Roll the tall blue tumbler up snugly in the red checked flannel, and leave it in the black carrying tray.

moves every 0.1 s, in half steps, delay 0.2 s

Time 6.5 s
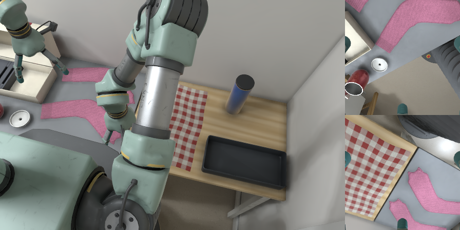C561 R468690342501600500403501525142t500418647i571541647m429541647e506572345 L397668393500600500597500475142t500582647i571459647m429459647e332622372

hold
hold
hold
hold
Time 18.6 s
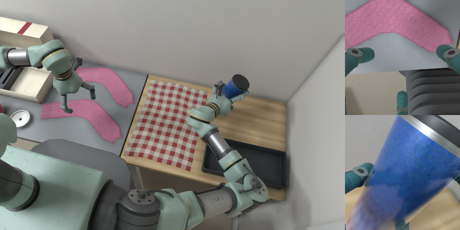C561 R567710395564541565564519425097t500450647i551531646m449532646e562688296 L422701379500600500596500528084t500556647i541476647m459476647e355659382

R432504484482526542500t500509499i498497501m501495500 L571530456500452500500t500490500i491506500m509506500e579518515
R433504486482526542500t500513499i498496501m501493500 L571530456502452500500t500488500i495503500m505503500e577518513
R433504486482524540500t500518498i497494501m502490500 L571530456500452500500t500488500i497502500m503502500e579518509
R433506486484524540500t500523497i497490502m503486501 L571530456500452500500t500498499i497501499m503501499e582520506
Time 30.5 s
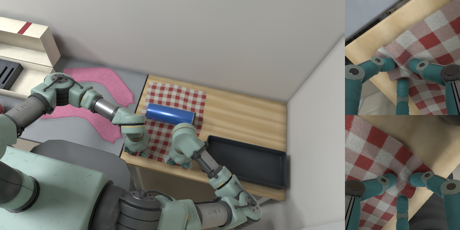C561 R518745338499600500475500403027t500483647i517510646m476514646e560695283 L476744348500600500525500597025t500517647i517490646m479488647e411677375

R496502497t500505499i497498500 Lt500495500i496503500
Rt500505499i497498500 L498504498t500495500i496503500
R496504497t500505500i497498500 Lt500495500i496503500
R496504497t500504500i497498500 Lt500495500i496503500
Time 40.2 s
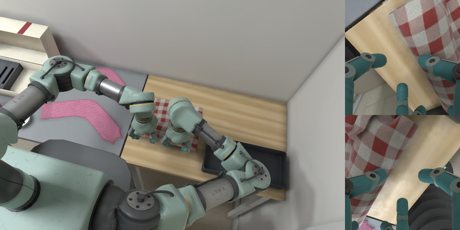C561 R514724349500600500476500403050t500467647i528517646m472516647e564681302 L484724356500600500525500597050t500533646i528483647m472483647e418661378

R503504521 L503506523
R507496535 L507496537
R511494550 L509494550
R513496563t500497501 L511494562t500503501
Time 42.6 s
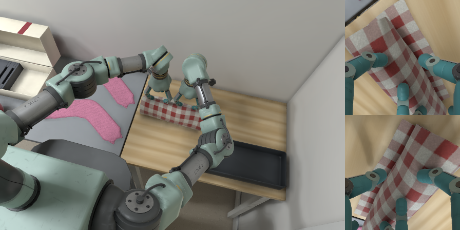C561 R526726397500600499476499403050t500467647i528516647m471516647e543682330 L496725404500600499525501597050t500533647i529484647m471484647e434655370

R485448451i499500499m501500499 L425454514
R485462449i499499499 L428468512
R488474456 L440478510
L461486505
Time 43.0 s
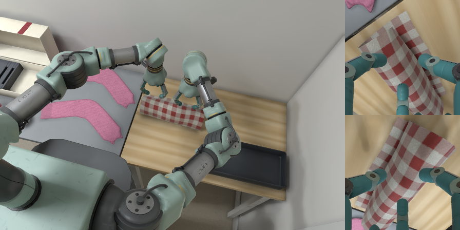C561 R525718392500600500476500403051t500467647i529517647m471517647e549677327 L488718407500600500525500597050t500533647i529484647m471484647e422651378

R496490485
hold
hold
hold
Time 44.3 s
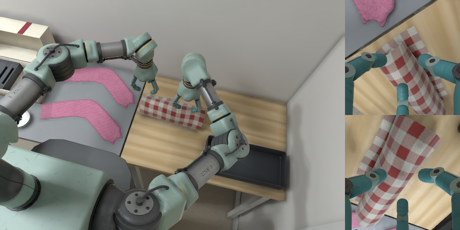C561 R524716387500600500476500403051t500467647i529516647m471517646e552675325 L482716408500600500525500597051t500533647i529484647m471484647e417650381

R436520422t500474499i523514500m477513500e510522473 L428476508500468498500t500526500i523486500m477486499
R423524406t500474500i524514500m476514500e510526471 L414470510500462498500t500526500i524486500m476486499e416498522
R416528397t500476500i523513499m477513499e506528473 L406468509500458500500t500524500i523486499m478487499
R416534397t500486500m485509499e504530474 L404468508500458500500t500514500m484491499
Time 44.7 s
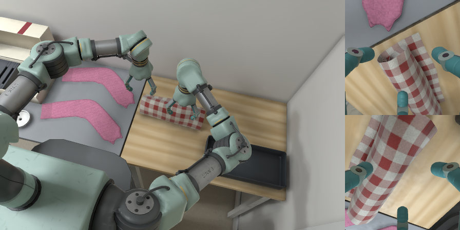C561 R518718379500600500476500403105t500439647i552530647m448530647e554678321 L475713409500600500513500599104t500561647i551470648m448470647e407648384

R421542402t500493500e497536477 L408470509500460500500t500507500
R439554419t500495499e490546474 L422474507500466500500t500505499
R456566439t500498500e482558471 L441478506500474500500t500503499
R475574462e477566466 L461486503500482500500
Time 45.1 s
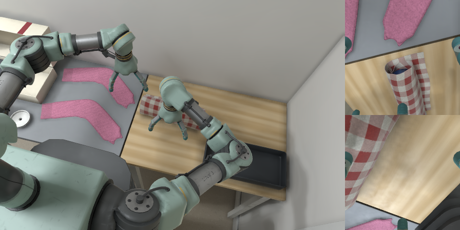C561 R505724364500600501476501403142t500419647i571541646m429541646e554682317 L461709411500600500491500600142t500580647i571459646m429459646e392648387

R487578480 Lt500499500
R496566497
R501548510
R503520519
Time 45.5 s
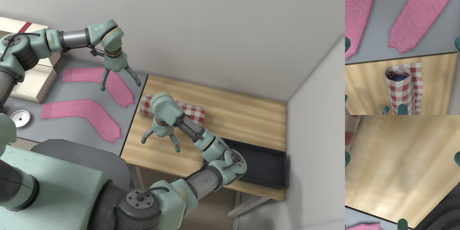C561 R501736359500600500475500403142t500418647i571541646m429541646e551692311 L455707412501600500481500598142t500582646i571459646m429459646e388647387

R505498523
R504480527
R506468531
R508460540
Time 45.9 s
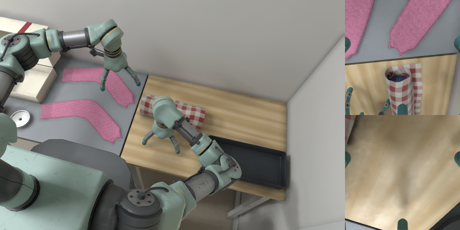C561 R501740361500600500475500403142t500418647i571541646m429541646e549694312 L455707412500600500481500598142t500582646i571459646m429459646e388647387

R509456548
R512454556
R513456564e483474546
R516460571e477478545
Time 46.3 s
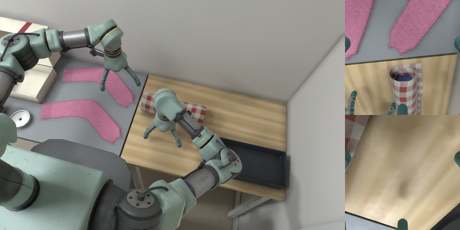C561 R503734368500600500476500403142t500418647i571541646m429541646e549689317 L455707412500600500481500598142t500582646i571459646m429459646e388647387

R518466575e469484546
R519470579
R518476583
R518484583
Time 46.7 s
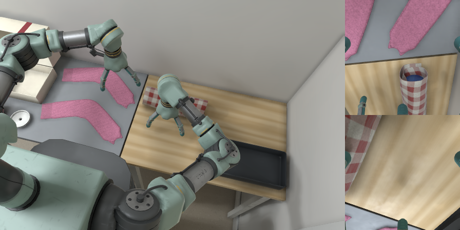C561 R506729379500600500475500403142t500418647i571541646m429541646e546685324 L455707412500600500481500598142t500582646i571459646m429459646e388647387

R518492585
R520498586
R520504586
R519510579t500501500
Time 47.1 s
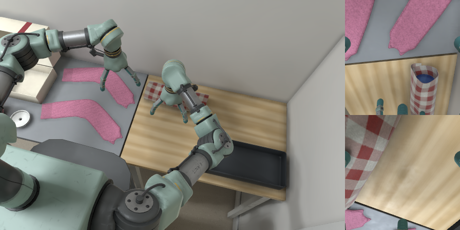C561 R509726392500600500476500403142t500417646i571541646m429541646e539683332 L455707412500600500481500598142t500582646i571459646m429459646e388647387

R516514571t500502500
R512516556e440498538
R510514542t500503501
R507514533500502500500t500503501
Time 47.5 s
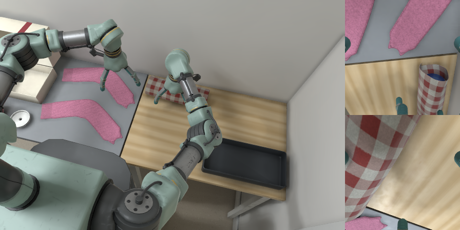C561 R512728405500600500476500403142t500416646i571541646m429541646e531682339 L455707412500600500481500598142t500582646i571459646m429459646e388647387

R508516531
R507520533500504500500t500503502
R507524535t500503502
R508526531500504498500t500501501
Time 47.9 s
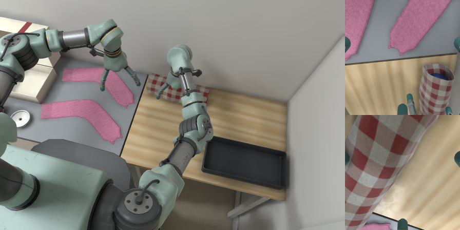C561 R514730411500600500475500403142t500418646i571541646m429541646e525681342 L455707412500600500481500598142t500582646i571459646m429459646e388647387

R505532525t500499500
R502536514t500498499
R501538506
R501530506
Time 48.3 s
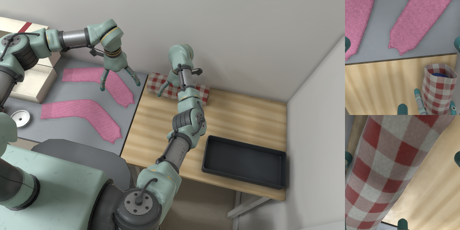C561 R515735417500600500473500404142t500419647i571541646m429541646e520679346 L455707412500600500481500598142t500582646i571459646m429459646e388647387

R501522506
R501510506
hold
hold
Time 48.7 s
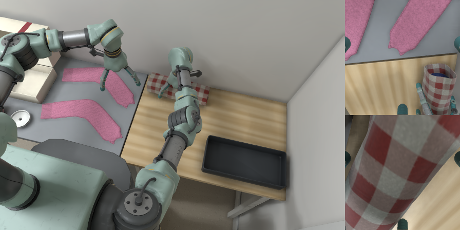C561 R516741418500600500473500404142t500418647i571541646m429541646e517678347 L455707412500600500481500598142t500582646i571459646m429459646e388647387

R499498494
hold
hold
R499496494
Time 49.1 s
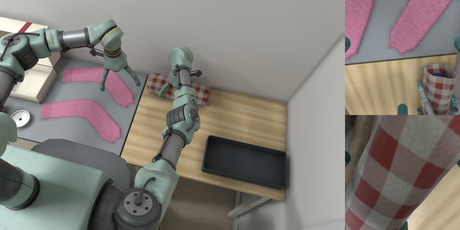C561 R516741419500600500473500404142t500418647i571541646m429541646e517678348 L455707412500600500481500598142t500582646i571459646m429459646e388647387

hold
L500498498
R499496492
R499496490
L501498496
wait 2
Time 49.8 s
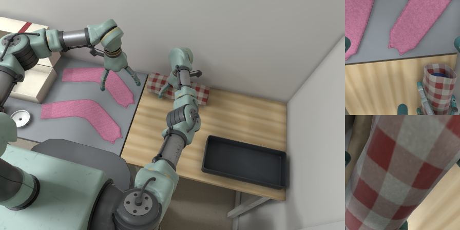C561 R516741419500600500473500404142t500418647i571541646m429541646e517679347 L455707412500600500481500598142t500582646i571459646m429459646e388647387

R499494496
hold
Rt500500499i495498501m505497501
Rt500511504
Rt500512504i495498501m505497501
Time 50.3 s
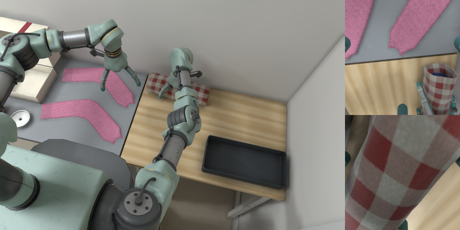C561 R516741418500600500473500404142t500418647i571541646m429541646e517679347 L455707412500600500481500598142t500582646i571459646m429459646e388647387

Rt500512503i496497500m505497500
Ri496497500m505497500
Rt500505500i496497500m505497500
Rt500506500i495497500m505497500
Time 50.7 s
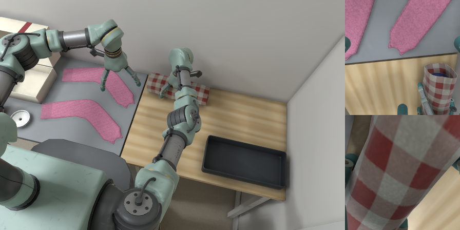C561 R516741418500600500473500404129t500431650i564537647m437537647e517678347 L455707412500600500481500598142t500582646i571459646m429459646e388647387

Rt500507500i495497500m505497500
Rt500507500i495497500m505497500
Rt500507499i496498499
Rt500507499
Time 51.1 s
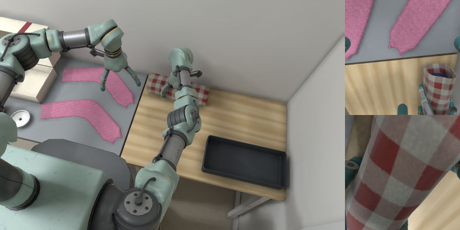C561 R516741418500600500473500404114t500438650i559534647m443533647e517678347 L455707412500600500481500598142t500582646i571459646m429459646e388647387

Rt500507499
Rt500508498
Rt500509498
Rt500510498
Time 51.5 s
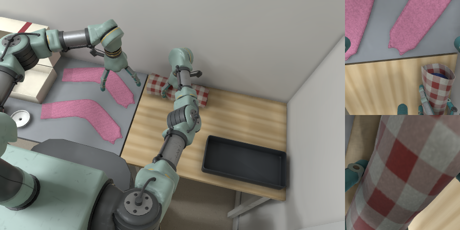C561 R516741419500600500473500404107t500444649i555533646m445533647e517679347 L455707412500600500481500598142t500582646i571459646m429459646e388647387

Rm500498500
hold
hold
hold
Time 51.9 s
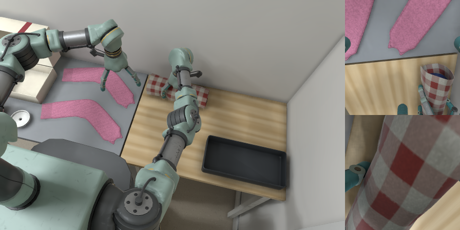C561 R516742418500600500473500404107t500447647i555535646m444536647e517679347 L455707412500600500481500598142t500582646i571459646m429459646e388647387

R497482490
R496466485
R495442477
R496422471
R499410462
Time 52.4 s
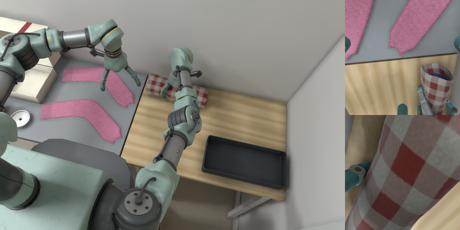C561 R516740418500600500473500404107t500448647i555535646m444536646e519679346 L455707412500600500481500598142t500582646i571459646m429459646e388647387

R509408451
R530420434
R552438417
R575464402500498500500
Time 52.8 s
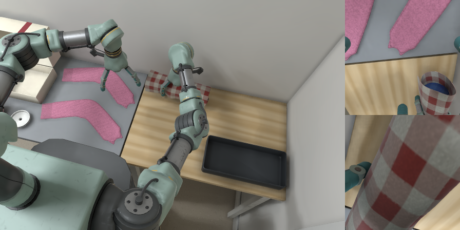C561 R516727412500600500473500404107t500448647i555535646m444536646e528680342 L455707412500600500481500598142t500582646i571459646m429459646e388647387

R590482392
R599492387
R601498385498498502500
R601498387
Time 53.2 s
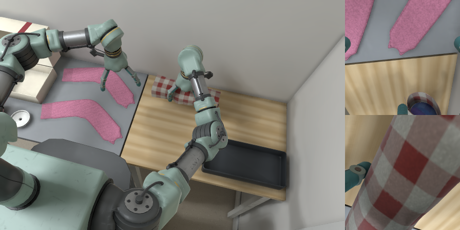C561 R527722398500600501474501404107t500448647i555535646m444536646e545681329 L455707412500600500481500598142t500582646i571459646m429459646e388647387

R599498387498496500500
R599498387e570504391
R599498387
R601498387500498500500
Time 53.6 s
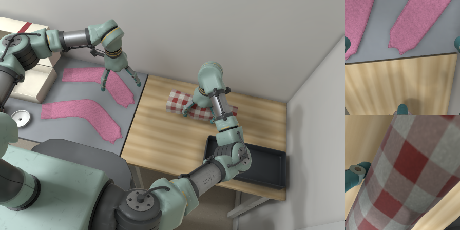C561 R543722380500600500475500403107t500448647i555535646m444536646e559681311 L455707412500600500481500598142t500582646i571459646m429459646e388647387

R601498387
R601498387500498500500
R601498389500498500500
R599498389e532484389
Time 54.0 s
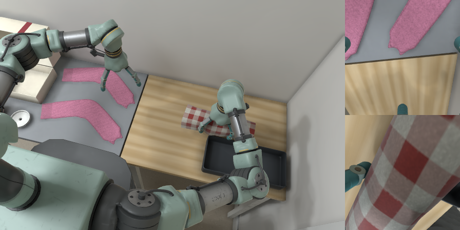C561 R558723363500600501476500403107t500448647i555535646m444536646e567680292 L455707412500600500481500598142t500582646i571459646m429459646e388647387

R596498391498496500500
R589498400
R579498412
R561496430
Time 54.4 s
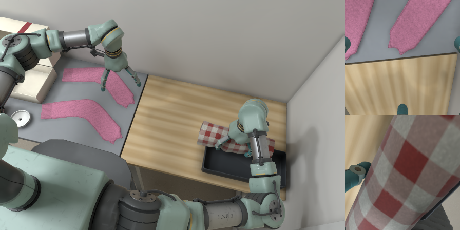C561 R573724346499600500477500403107t500448647i555535646m444536646e572677274 L455707412500600500481500598142t500582646i571459646m429459646e388647387

R544496448
R525494467
R512494484500500498500
hold
